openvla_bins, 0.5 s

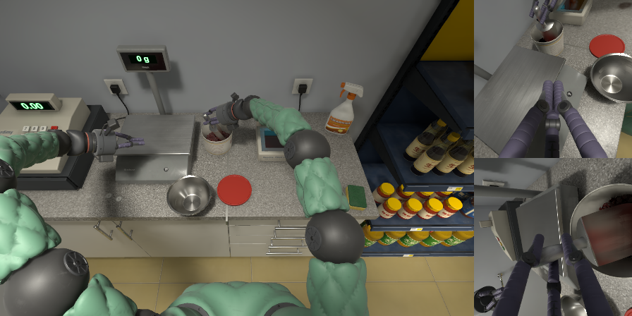R -119 -161 1018, -73 6 69, 69 2 73, 29. L -341 -56 869, 71 -6 70, 64 47 -61, 2. Camera 1783, 0 -59 -81

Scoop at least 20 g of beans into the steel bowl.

111 150 124 156 142 63 1 128 128 128 128 128 128 0
